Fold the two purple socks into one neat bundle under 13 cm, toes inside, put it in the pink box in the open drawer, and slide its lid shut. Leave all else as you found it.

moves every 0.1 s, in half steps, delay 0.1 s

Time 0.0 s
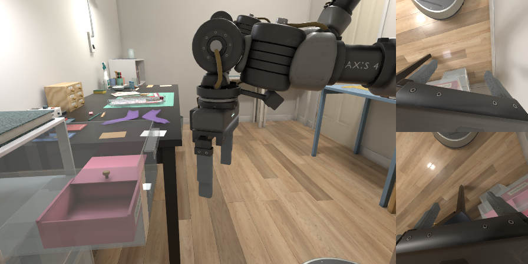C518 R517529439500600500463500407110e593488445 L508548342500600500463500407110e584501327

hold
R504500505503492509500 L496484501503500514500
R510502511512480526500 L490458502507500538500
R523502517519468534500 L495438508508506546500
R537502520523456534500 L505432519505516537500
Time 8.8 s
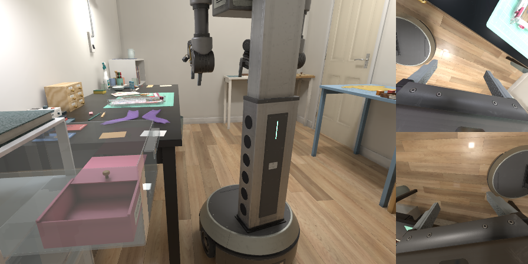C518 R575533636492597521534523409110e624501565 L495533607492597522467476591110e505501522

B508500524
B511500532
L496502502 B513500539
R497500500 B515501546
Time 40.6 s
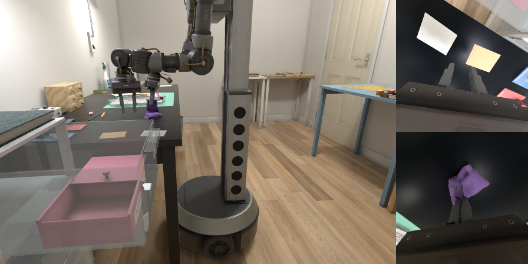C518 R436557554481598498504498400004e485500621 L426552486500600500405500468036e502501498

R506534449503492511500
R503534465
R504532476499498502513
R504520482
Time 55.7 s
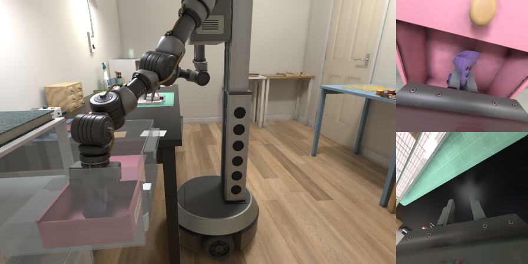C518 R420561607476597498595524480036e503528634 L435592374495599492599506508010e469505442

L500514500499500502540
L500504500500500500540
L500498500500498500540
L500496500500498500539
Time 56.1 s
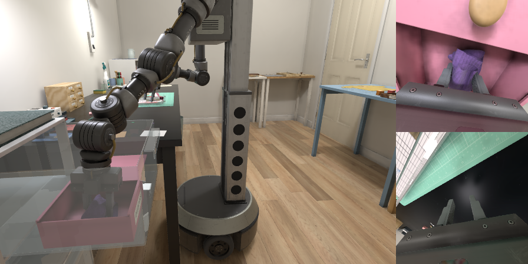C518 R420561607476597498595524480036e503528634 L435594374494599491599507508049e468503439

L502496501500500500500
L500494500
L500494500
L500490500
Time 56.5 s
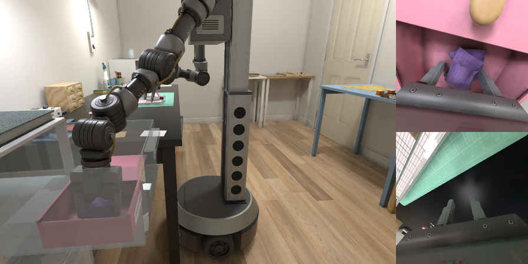C518 R420561607476597498595524480036e503528634 L435594374494599491599507508080e468503440

L500472500
L501448503
L501424504
L501414511498500499487
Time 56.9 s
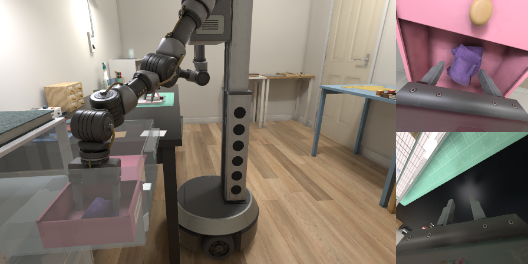C518 R420561607476597498595524480036e503528634 L435586374494599491599507508080e469506444

L497420530489500496500
L495438555477498493473
L492460577470498490500
L491474585468498490489
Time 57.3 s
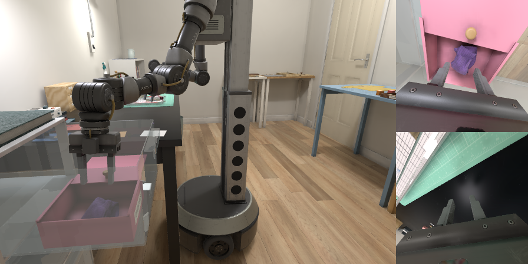C518 R420561607476597498595524480036e503528634 L434572381497598480600505509053e476515453

L492486577473500491500
L496492559479500493500
L500498534
hold
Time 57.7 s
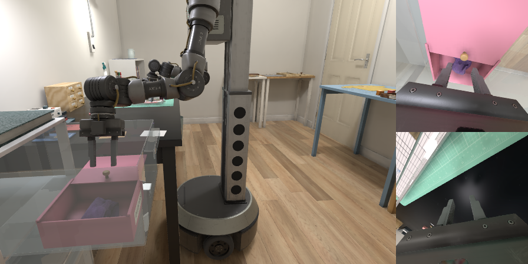C518 R420561607476597498595524480036e503528634 L433568396502593463600501508045e490520456

L499500502
hold
hold
R500500500 L501514503
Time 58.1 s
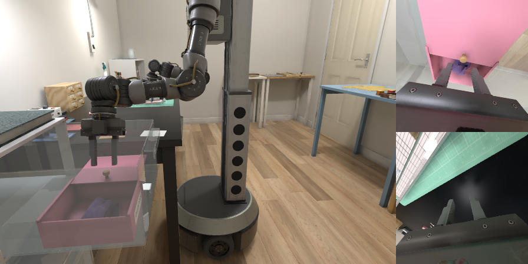C518 R420561607476597498595524480036e503528634 L433569396503593463600501508045e492520455

L501526504
L501532504
L499530504498500499500
L499526502
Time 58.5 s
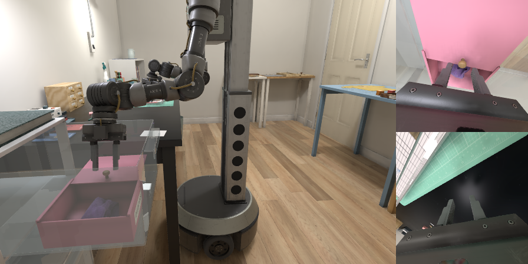C518 R420561607476597498595524480036e503528634 L433573397503593463600500508045e490521459

L499520502
L500510500
hold
hold
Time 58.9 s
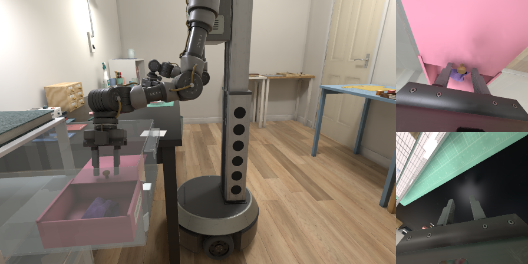C518 R420561607476597498595524480036e503528634 L433577397503593463600500509045e489522462

L500500500500500500492
hold
hold
L500500500500500500492
hold
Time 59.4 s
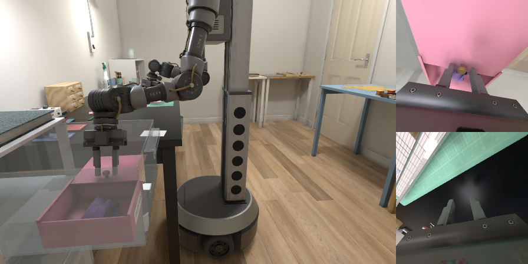C518 R420561607476597498595524480036e503528634 L433577397503593463600500509032e489522462

L500500500500500500492
hold
L500500500500500500492
hold
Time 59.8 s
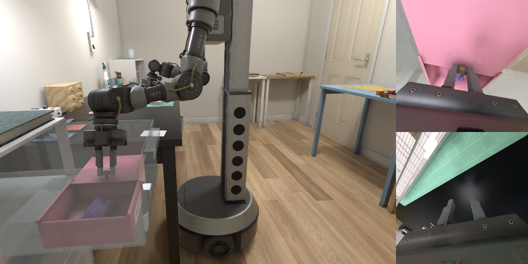C518 R420561607476597498595524480036e503528634 L433577397503593463600500509020e489522462

L500500500500500500492
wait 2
L501500498
L503498478
L504498455
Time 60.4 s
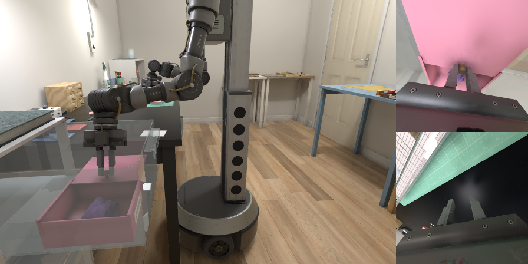C518 R420561607476597498595524480036e503528634 L433577397503593463600500509019e489522462

L505498432
L507498418
L508498410
L508498410
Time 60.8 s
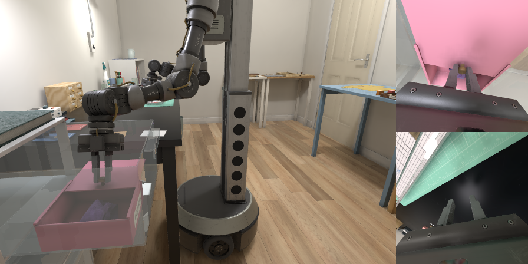C518 R420561607476597498595524480036e503528634 L434577386503593464600500508019e483520459

L508498410
L509498415
L507498425
L506498437
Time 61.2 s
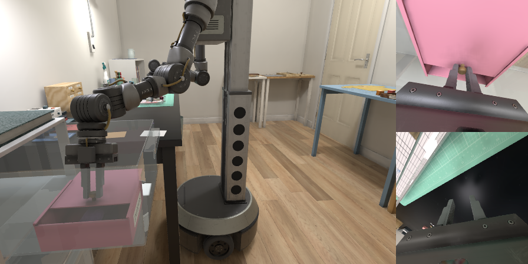C518 R420561607476597498595524480036e503528634 L435577368503593464600500508019e477513449

L505498453
L504498468
L504498476
L503498478
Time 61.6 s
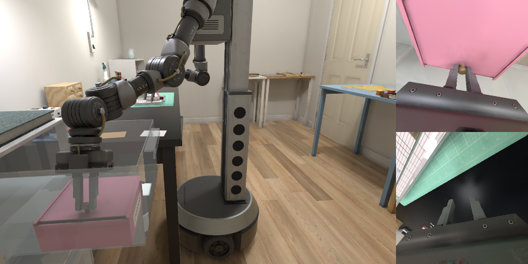C518 R420561607476597498595524480036e503528634 L436577358503593463600500508019e473507442

hold
hold
hold
hold
L500498494498498499526
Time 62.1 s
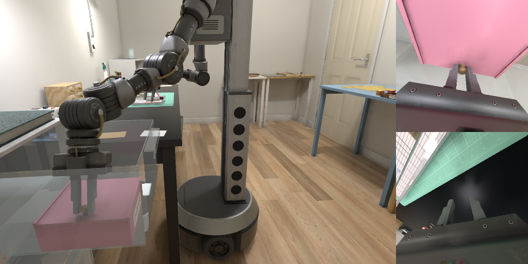C518 R420561607476597498595524480036e503528634 L436577356503593464600500508019e472505440

hold
L501498496
L501498504
L500478515
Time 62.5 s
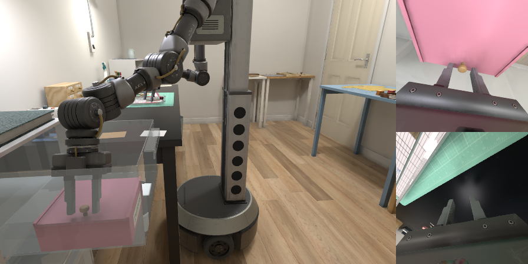C518 R420561607476597498595524480036e503528634 L437577355503593463600500509045e472504439

L498454520
L498436531502500501500
L498428537504500501500
L496420551510500501500
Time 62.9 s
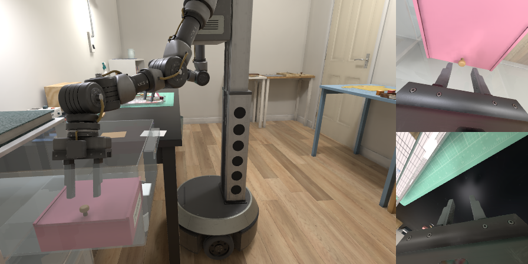C518 R420561607476597498595524480036e503528634 L436565361503593464600501509045e477510443

L492414563514500502500
L491406568510500507500
L491410566503500511500
L492424556495502515500
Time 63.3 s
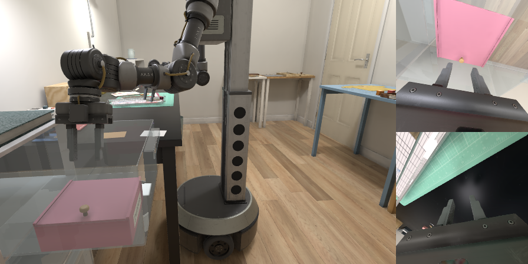C518 R420561607476597498595524480036e503528634 L435550372499595469600504509045e483512443

L493444542491502516500
L495470523494500511500
L498488508
hold
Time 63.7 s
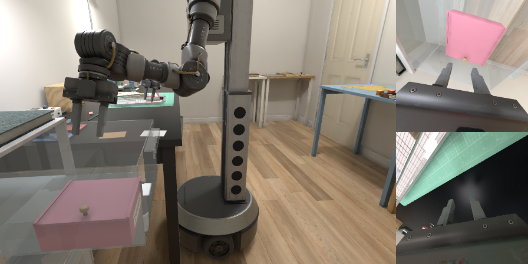C518 R420561607476597498595524480036e503528634 L433540379491593465599513508045e492514442

hold
hold
hold
hold
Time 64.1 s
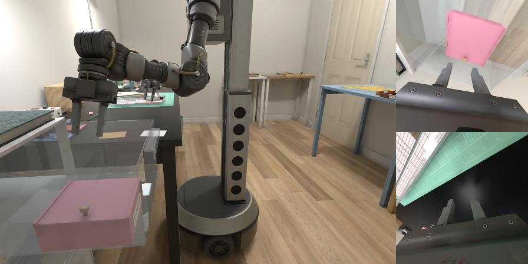C518 R420561607476597498595524480036e503528634 L433540379491593465599513508045e492514442

hold
hold
hold
hold
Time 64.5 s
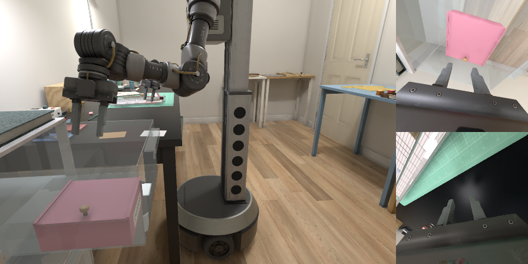C518 R420561607476597498595524480036e503528634 L433540379491593465599513508045e492514442

hold
hold
hold
hold
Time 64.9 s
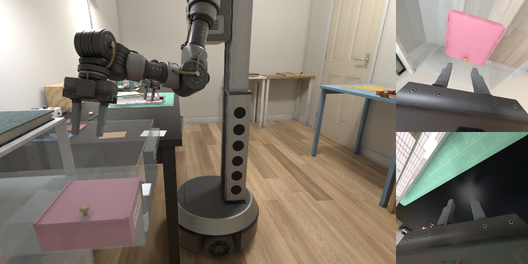C518 R420561607476597498595524480036e503528634 L433540379491593465599513508045e492514442

done
